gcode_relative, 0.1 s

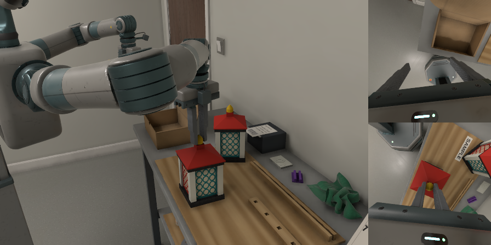R 403 -470 211, 0 0 -100, 100 -8 0, 24. L 538 122 238, 0 0 -100, 0 -100 0, 128. Base. Camera -146 -1098 633, 57 72 -40, 77 -64 -5

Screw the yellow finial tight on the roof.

T1 G91 G1 X0.2 Y0.1 Z-1.1 A-0.2 B-0.3 C-11.9 S13.6
